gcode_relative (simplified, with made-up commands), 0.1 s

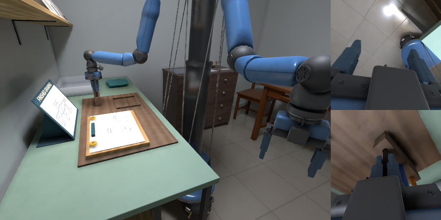R 318 -546 126, 0 0 -100, 49 -87 0, 11. L 467 553 189, 0 0 -100, 0 -100 0, 94. Base. Camera 922 507 481, -73 -54 -41, -60 80 1

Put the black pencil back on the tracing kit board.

T1 G91 G1 X0.0 Y0.0 Z-9.4 A0.0 B0.0 C0.0 S0.0
